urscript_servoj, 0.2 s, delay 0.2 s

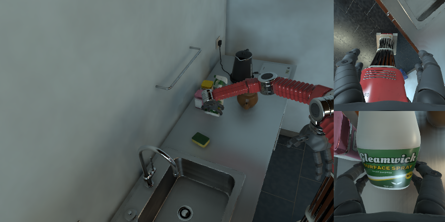R joints 43 73 -52 60 -126 89 32, 345 -792 978, -31 -41 -86, -72 69 -7, 96, tips 18 -57 148, 18 55 148, -18 57 148, -18 -57 147. L joints 111 7 -70 100 -65 107 11, 323 -55 1345, 0 0 -100, 0 -100 0, 126, tips 18 74 147, 18 -74 147, -18 -74 147, -18 74 147. Torso joints 574. Camera 860 346 2111, -13 -73 -67, -95 28 -12
servoj([0.7575, 1.2721, -0.9145, 1.0405, -2.1937, 1.5455, 0.5535]) # right
rq_move(61) # right
set_thumb([0.018, -0.057, 0.148]) # right
set_index([0.018, 0.055, 0.148]) # right
set_middle([-0.018, 0.057, 0.148]) # right
set_ring([-0.018, -0.057, 0.147]) # right
servoj([1.9372, 0.1176, -1.2245, 1.7477, -1.1356, 1.8643, 0.1893]) # left
rq_move(0) # left
set_thumb([0.018, 0.074, 0.147]) # left
set_index([0.018, -0.074, 0.147]) # left
set_middle([-0.018, -0.074, 0.147]) # left
set_ring([-0.018, 0.074, 0.147]) # left
set_torso([0.574])

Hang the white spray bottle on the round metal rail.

servoj([0.8001, 1.1762, -1.0322, 1.0464, -2.4482, 1.7176, 0.6330]) # right
rq_move(91) # right
set_thumb([0.018, -0.019, 0.145]) # right
set_index([0.018, 0.000, 0.138]) # right
set_middle([-0.018, -0.001, 0.136]) # right
set_ring([-0.018, 0.001, 0.136]) # right
servoj([1.9367, 0.1204, -1.2234, 1.7520, -1.1347, 1.8635, 0.1910]) # left
